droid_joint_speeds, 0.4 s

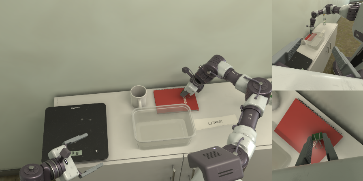R joints 91 83 -95 82 -61 5 -98, 495 -583 35, 42 6 -91, 14 -99 0, 31. L joints 95 52 -61 100 -52 53 -128, 466 82 381, -17 -93 -32, -86 30 -41, 104. Torso joints 629. Camera -61 480 1485, 40 -49 -77, -78 -63 -1

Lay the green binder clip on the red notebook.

[-0.07, -0.01, -0.03, -0.02, 0.10, 0.01, -0.01, 1.00, 0.00, 0.00, 0.00, 0.00, 0.00, 0.00, 0.00, 0.00, 0.000]
